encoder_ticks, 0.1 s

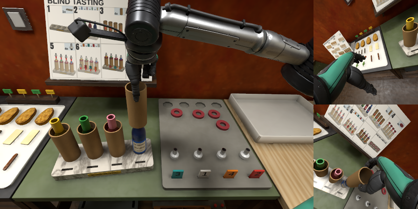R joints 105 46 -82 118 66 -96 84, 479 -119 303, 0 2 -100, 97 -26 0, 51, tips 15 13 125, 24 79 125, 7 79 125, -10 43 55, -22 42 51. L joints 79 99 -66 126 78 -62 32, 431 369 242, 0 0 -100, -100 0 0, 96, tips 15 12 123, 21 -106 124, 4 -106 125, -13 -107 122, -28 -104 102. Torso joints 272. Base. Head -22 33. Camera 125 -33 538, 72 -31 -62, -37 -93 4
3245,2575,1120,3395,2803,951,2998,51,15,13,125,24,79,125,7,79,125,-10,43,55,-22,42,51,2943,3170,1296,3484,2930,1341,2416,96,15,12,123,21,-106,124,4,-106,125,-13,-107,122,-28,-104,102,272,0,0,2048,1803,2426

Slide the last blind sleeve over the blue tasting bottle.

3212,2584,1095,3415,2763,976,3020,36,16,34,122,23,68,124,6,68,123,-10,43,56,-21,41,52,2944,3171,1297,3485,2930,1341,2416,96,15,12,123,21,-106,124,4,-106,125,-13,-107,122,-28,-104,102,272,0,0,2048,1804,2425
